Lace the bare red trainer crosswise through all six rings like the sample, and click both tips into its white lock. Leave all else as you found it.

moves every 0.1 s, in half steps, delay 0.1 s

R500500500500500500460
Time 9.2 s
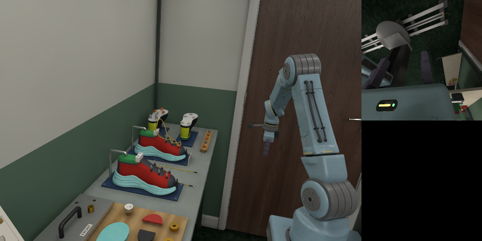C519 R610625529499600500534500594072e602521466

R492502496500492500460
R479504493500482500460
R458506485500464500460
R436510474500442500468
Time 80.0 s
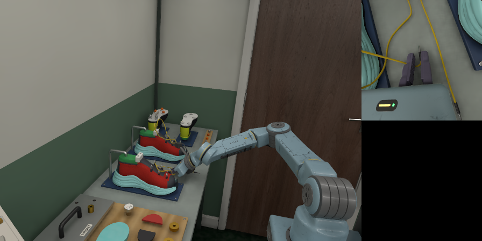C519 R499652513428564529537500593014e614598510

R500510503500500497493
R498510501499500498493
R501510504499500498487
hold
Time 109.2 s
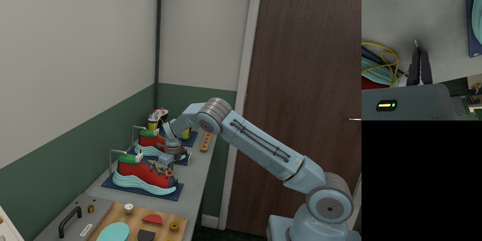C519 R498652513500600499551501586004e533561451

R507426454488454497500
R509430437486448496500
R510434429485446494500
R507438428485446494500
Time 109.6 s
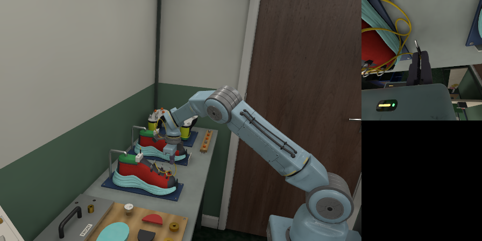C519 R500637504503600491521508597004e538549447

R498456430485446494500
R491480433487450493500
R488506456491468492500
R494518479496486495500
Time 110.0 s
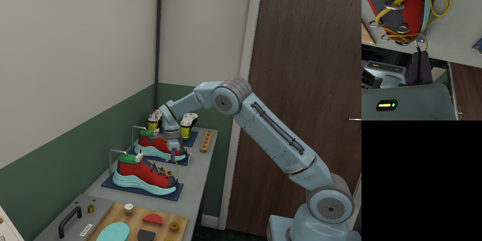C519 R500627488512598483483519597004e542541442

R498516494497494500500
hold
hold
hold
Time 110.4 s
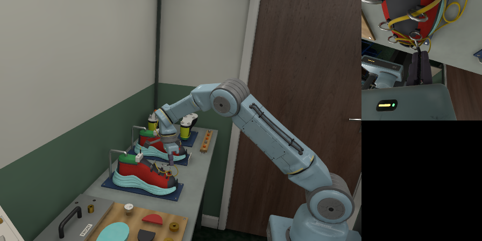C519 R499630486515597482476521595004e541543442

hold
R500500500491502495500
R499502498480504488500
R497504500476504486500
R497504500477502487500
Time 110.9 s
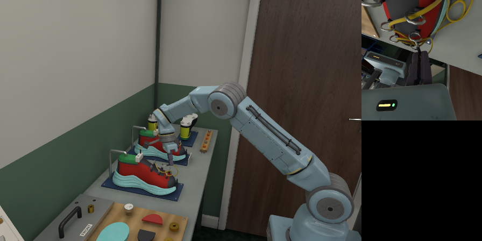C519 R498630486520594473479531593004e539546445

R493504498483500495500
R488504497492500503500
R485502494497502510500
R483502495499506508500
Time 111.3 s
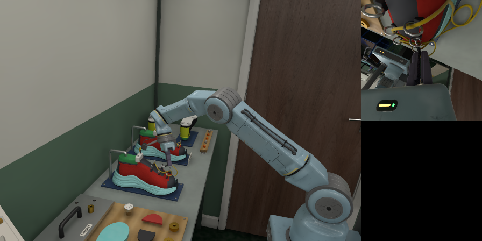C519 R496631485522591464480541589004e538552450

R486502496500514503500
R488502494500522497500
R491502495500530500500
R493506495501532504500e508488501
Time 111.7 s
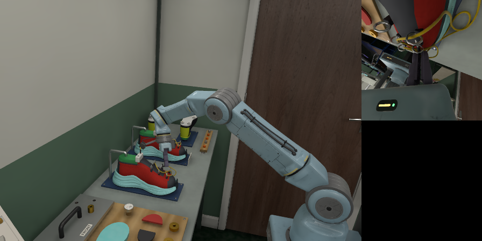C519 R493631484516591461491541591004e538552450

R496504495501530504500
R496504495498526501510
R496504498500516500508
R498502501500506500500
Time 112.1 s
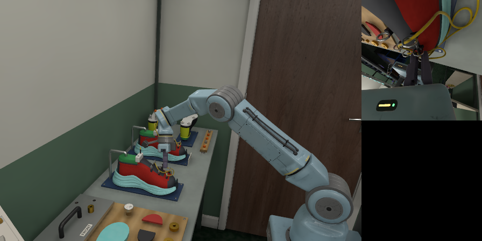C519 R493632483505591459510541591013e539550449

hold
R501498502
R501492504
R500484510501500502500
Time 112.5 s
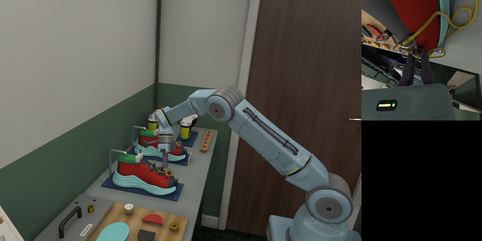C519 R493632483505591459511541591014e539550449

R500482510508500504500
R502486509513500507500
R501488504517500509500
R501488507519500511500
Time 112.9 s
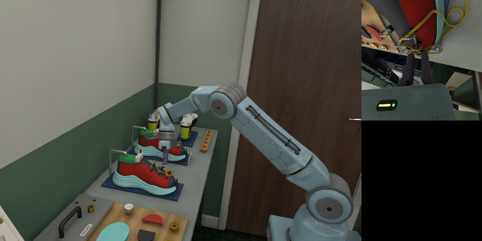C519 R493629485501594465509535593014e541547448

R497488505520500512500
R494490505520500512500
R494494502513500507500
hold
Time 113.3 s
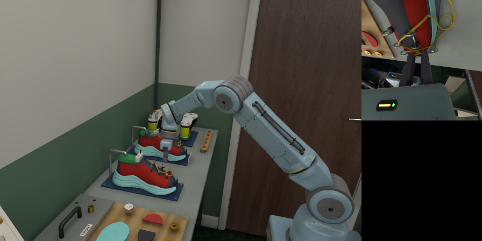C519 R492626486493597479507522597014e543541442

hold
hold
R490498497502502509500
R481498495502506516500
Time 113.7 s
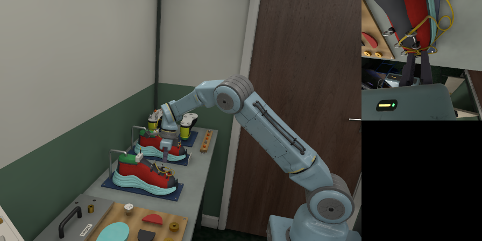C519 R492626486492598480507521598014e543540441

R478498495503506520500
R479502496502506519500
R485512497500504513500
R492522496
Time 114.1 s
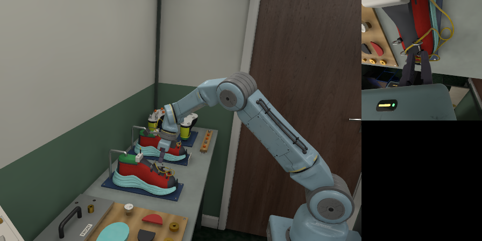C519 R487626485478596482509520598014e545538440

R495524497
R496520495
R496516495
R496512498
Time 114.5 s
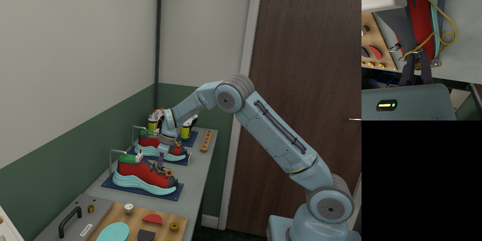C519 R486631484477596482509521597014e543539441

R497506500
R499504498500500500486
hold
hold
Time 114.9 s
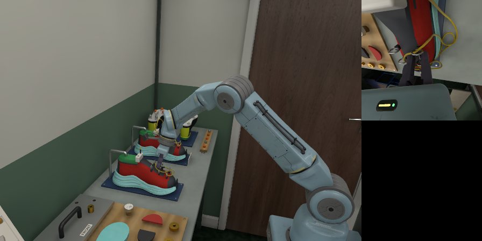C519 R486632484477596481508521597013e543540441

hold
hold
hold
R498506501503500500500
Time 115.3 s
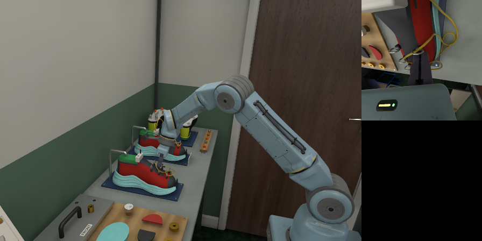C519 R486632484477595481508521597002e543540441

R498502501503502508500
R500496500505502519500
R498492501510504528500
R498490501512508534500
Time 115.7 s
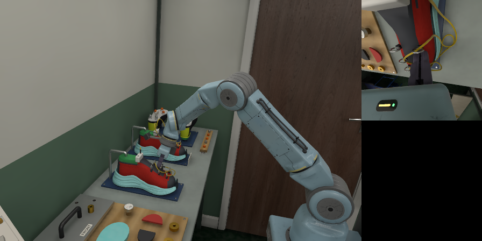C519 R486631484468593485508519598002e545538441

R497490502513512536500
R498492504513512536500e552470530
R497494502512510528500e550478537
R497494502510508523500
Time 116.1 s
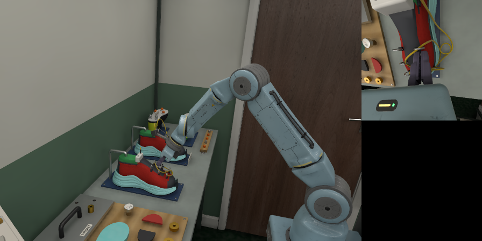C519 R485630484444583497512512599002e555531444

R496494501508506519500
R498494501506506521500
R498492501506502523500e508498507
R496490501505500526500e496500495
